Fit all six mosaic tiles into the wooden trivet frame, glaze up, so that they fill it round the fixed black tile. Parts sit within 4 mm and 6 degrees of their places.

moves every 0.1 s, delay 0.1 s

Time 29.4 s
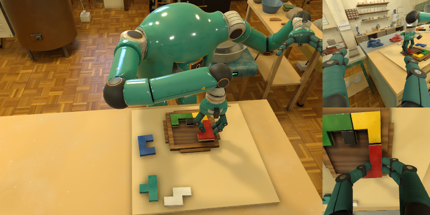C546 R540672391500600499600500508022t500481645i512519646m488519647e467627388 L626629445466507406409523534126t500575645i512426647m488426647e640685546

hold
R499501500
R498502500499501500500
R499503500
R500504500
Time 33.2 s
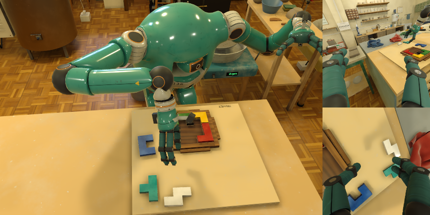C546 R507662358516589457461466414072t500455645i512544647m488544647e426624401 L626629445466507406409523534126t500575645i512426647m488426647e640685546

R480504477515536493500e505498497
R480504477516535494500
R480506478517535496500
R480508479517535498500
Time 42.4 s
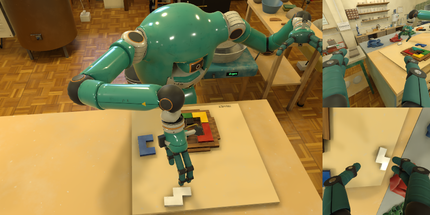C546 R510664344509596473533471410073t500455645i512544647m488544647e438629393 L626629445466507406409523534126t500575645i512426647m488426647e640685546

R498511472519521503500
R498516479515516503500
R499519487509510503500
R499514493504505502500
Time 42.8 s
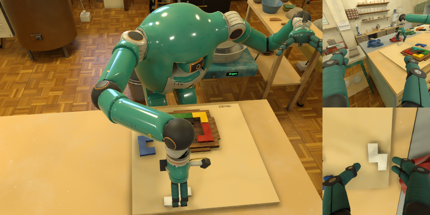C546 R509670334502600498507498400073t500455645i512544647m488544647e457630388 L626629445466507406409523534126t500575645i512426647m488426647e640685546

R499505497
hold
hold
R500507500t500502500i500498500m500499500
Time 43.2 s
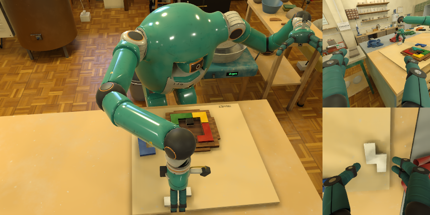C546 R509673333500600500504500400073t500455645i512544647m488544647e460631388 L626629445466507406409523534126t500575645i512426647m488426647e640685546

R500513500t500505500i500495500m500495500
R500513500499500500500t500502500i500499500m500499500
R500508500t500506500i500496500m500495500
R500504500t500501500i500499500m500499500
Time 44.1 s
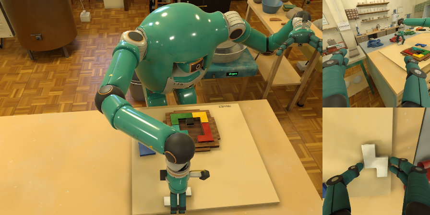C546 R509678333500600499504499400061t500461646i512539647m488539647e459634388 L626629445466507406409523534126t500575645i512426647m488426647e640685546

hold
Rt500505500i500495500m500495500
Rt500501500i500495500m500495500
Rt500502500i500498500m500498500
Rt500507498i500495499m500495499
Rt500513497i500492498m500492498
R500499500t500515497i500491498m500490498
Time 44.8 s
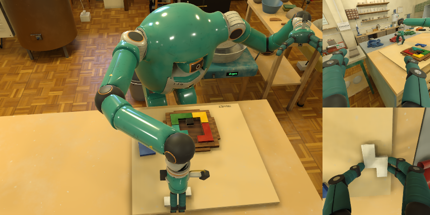C546 R509678333500600499504499400052t500465646i512534647m488534647e459634388 L626629445466507406409523534126t500575645i512426647m488426647e640685546

R500491500t500515497i500490498m500489498
R500482502
R504480512i500489498e496488501
R507481524
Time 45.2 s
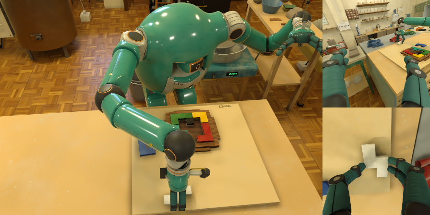C546 R509674333500600499504499400050t500467645i512533646m488533647e459632388 L626629445466507406409523534126t500575645i512426647m488426647e640685546

R510486536500499499500
R512490544
R514493548501499500500e485494504
R515495549501498500500e488490504
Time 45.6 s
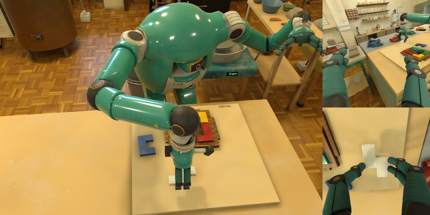C546 R513668348501600498505498400050t500467645i512533646m488533647e453630389 L626629445466507406409523534126t500575645i512426647m488426647e640685546

R514497549e492491503
R514499548501499500500
R514501545501499499500
R513503542501499499500
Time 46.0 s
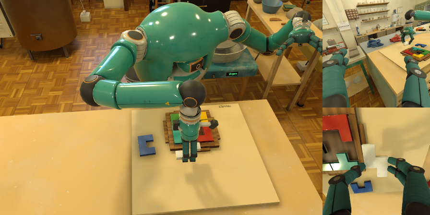C546 R519666369501600498507498400050t500467645i512533646m488533647e449627390 L626629445466507406409523534126t500575645i512426647m488426647e639685546

R511504535501499500500
R509506528501499500500
R506508519
R503510512
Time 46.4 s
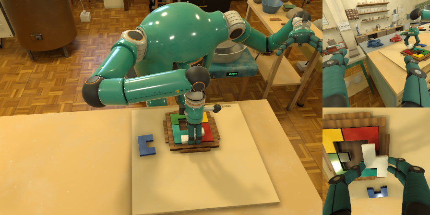C546 R524669384502600498509498400050t500467645i512533646m488533647e450628390 L626629445466507406409523534126t500575645i512426647m488426647e639685546

R502507506
hold
R500500500
R500500500500499500500
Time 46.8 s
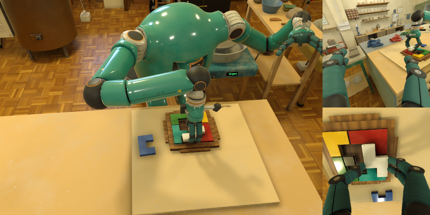C546 R525671388502600499509499400050t500467645i512533646m488533647e451629389 L626629445466507406409523534126t500575645i512426647m488426647e639685546

hold
hold
R499500500
hold
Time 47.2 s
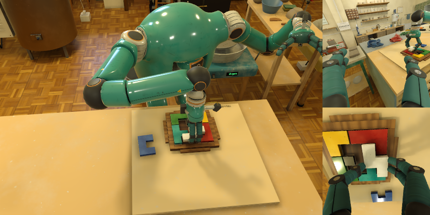C546 R525671388502600499510499400050t500467645i512533646m488533647e451629389 L626629445466507406409523534126t500575645i512426647m488426647e639685546

R499501501
R500502501
R500503500
R500505500
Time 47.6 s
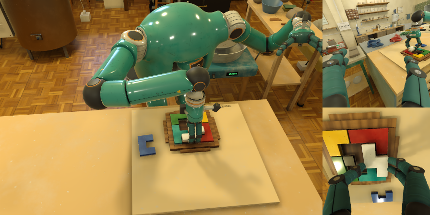C546 R525672388502600499510499400050t500467645i512533646m488533647e451629390 L626629445466507406409523534126t500575645i512426647m488426647e639685546

hold
hold
hold
R501502500499500500500
R502505500499501500500
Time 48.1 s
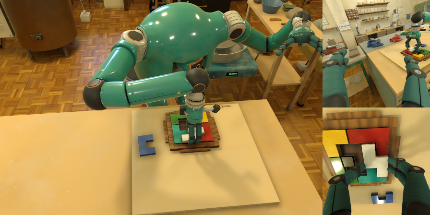C546 R525673388502600499510499400050t500467645i512533646m488533647e450630389 L626629445466507406409523534126t500575645i512426647m488426647e639685546

R502505501
R500504500
hold
R499501498500501500500
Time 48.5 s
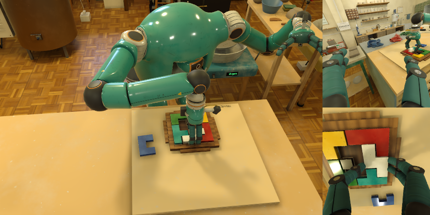C546 R525675388502600498509498400050t500467645i512533646m488533647e451631389 L626629445466507406409523534126t500575645i512426647m488426647e639685546

hold
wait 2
Rt500507499i500495499m500495499
Rt500499500i500499500m500499500
Rt500499500i500502500m500502500
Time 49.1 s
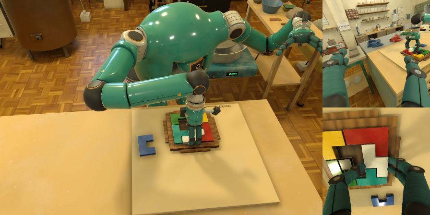C546 R525675388502600498508498400050t500467645i512533646m488533647e451631389 L626629445466507406409523534126t500575645i512426647m488426647e639685546

Rt500498500i500503500m500503500
Rt500497500i500504500m500505500
R500498500t500492500i500508500m500509500
R500490500t500487500i500511500m500513500
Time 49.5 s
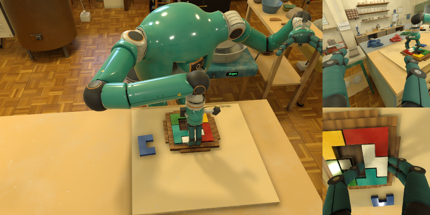C546 R525675388502600498508498400055t500464646i512536647m488536647e451631389 L626629445466507406409523534126t500575645i512426647m488426647e639685546

R499482500t500490500m500510500
R493477499495499497500i500506500
R485476498489499493500m500502500
R478480498484499491500
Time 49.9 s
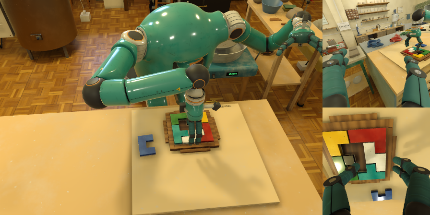C546 R524669387503600495509495401077t500452646i512546647m488547647e449628390 L626629445466507406409523534126t500575645i512426647m488426647e639685546

R473487498482499491500
R466492496481498493500e448489527
R460495495483498496500e446487534
R456499493493498502500
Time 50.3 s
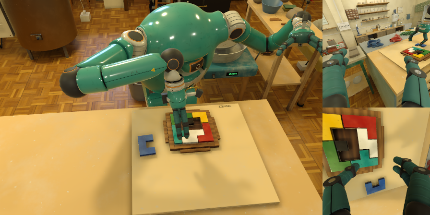C546 R512662385516594469508468406078t500452646i512547647m488547647e430623399 L626629445466507406409523534126t500575645i512426647m488426647e639685546

R456503491505498508500
R462507490514498510500
R469509492519499510500
R477512494519499508500
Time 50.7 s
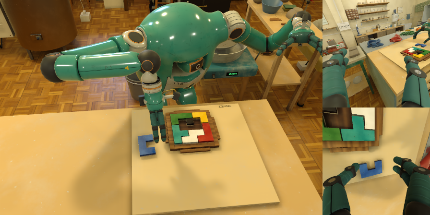C546 R494663382510595472514471405078t500452646i512547647m488547647e415620410 L626629445466507406409523534126t500575645i512426647m488426647e639685546

R482515495517499506500
R488518496513499504500
R493519498508500502500
R497512499503500501500
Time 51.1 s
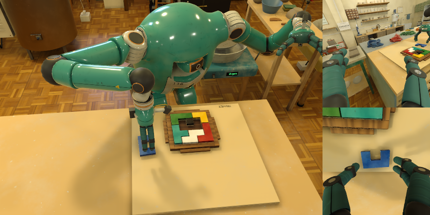C546 R485670380501600497517497402078t500452646i512547647m488547647e416622409 L626629445466507406409523534126t500575645i512426647m488426647e639685546

R499504500
hold
hold
R500502499t500496500i500504500m500504500
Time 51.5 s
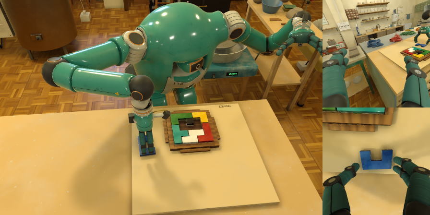C546 R484673380500600500517500401078t500452646i512547647m488547647e416623409 L626629445466507406409523534126t500575645i512426647m488426647e639685546

R500503499t500491500i500509500m500509500
R500507500499500500500i500509500
R500510500
R499510500
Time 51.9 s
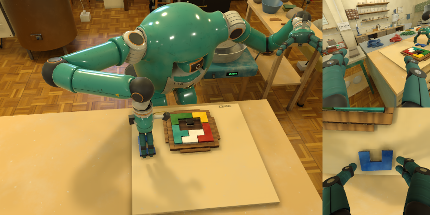C546 R484674380500600499517499401092t500445646i512554647m488554647e416624409 L626629445466507406409523534126t500575645i512426647m488426647e639685546

R500508500
R500505500t500499500
hold
hold
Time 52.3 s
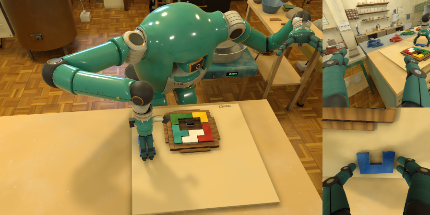C546 R484678380500600499517499401096t500443646i512556647m488556647e415624409 L626629445466507406409523534126t500575645i512426647m488426647e639685546

hold
Rt500505500i500496500m500496500
R500499500t500512500i500488500m500488500
hold
Rt500509500i500495500m500495500
Rt500494500
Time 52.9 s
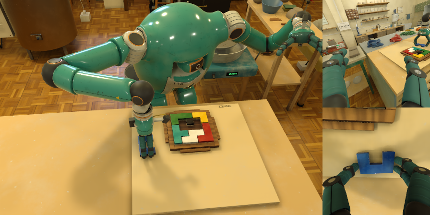C546 R484678380500600499517499401080t500451646i512548647m488548647e415624409 L626629445466507406409523534126t500575645i512426647m488426647e639685546

Rt500499500i500496500m500496500
Rt500506500i500492500m500492500
Rt500514499i500487499m500487499
R500498500
R501489500t500515499i500487499m500487499
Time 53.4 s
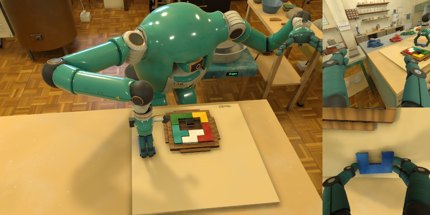C546 R484678380500600499517499401078t500450646i512545647m488545647e415624409 L626629445466507406409523534126t500575645i512426647m488426647e639685546

R503480501500497500500
R514479507501486500500
R526481514501473500500e518499485
R534486517500465500500e525499481
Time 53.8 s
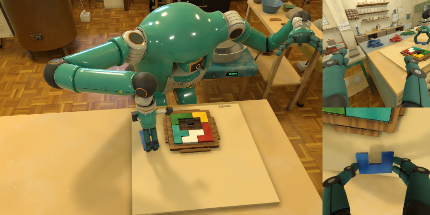C546 R488670382501600499532499405078t500450645i512545646m488544646e417624407 L626629445466507406409523534126t500575645i512426647m488426647e639685546

R537490519500461500500
R538494520500460500500
R539497520500460500500
R539499520500460500500
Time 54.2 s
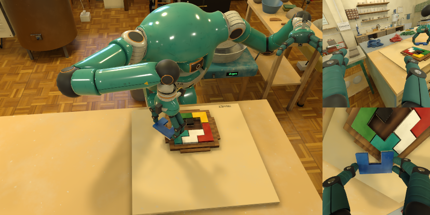C546 R505666390500600499579499439078t500450645i512545646m488544646e430625398 L626629445466507406409523534126t500575645i512426647m488426647e640685546

R538501520500461499500
R534503518500465499500e534503488
R529506515500470500500e529495492
R521510511500478500500e518496495
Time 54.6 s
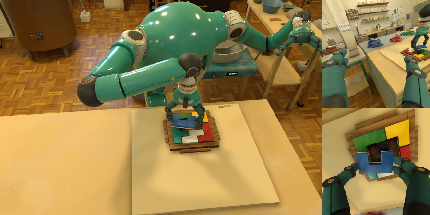C546 R520667399501600499600499490078t500450645i512545646m488544646e446628391 L626628445466507406409523534126t500575645i512426647m488426647e639685546

R513512507500486499500
R506506503500493499500
hold
hold
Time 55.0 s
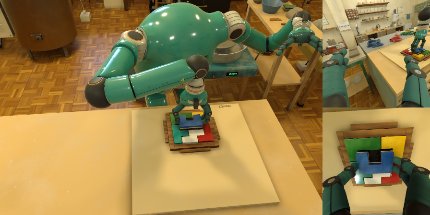C546 R525671401501600499600499509078t500450645i512545646m488544646e452627389 L626629445466507406409523534126t500575645i512426647m488426647e640685546

R500501500
R501501500t500513500i500489500m500489500
R501501500
R501502500
R500504500500499500500i500489499m500489499
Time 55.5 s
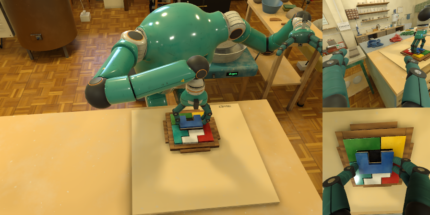C546 R526671401501600499600499509078t500450645i512545647m488544647e453628389 L626629445466507406409523534126t500575645i512426647m488426647e640685546

R500505500t500515499
Ri500488499
R501501500m500489499
Rt500514500i500489499
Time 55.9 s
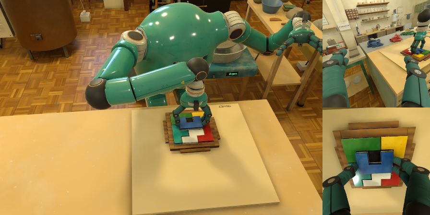C546 R526673401501600499600499510078t500450645i512544647m488544647e453629389 L626629445466507406409523534126t500575645i512426647m488426647e640685546

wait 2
Rt500507500i500495500m500495500
Rt500501500i500501500m500501500
Rt500499500i500502500m500502500
Rt500497500i500503500m500503500
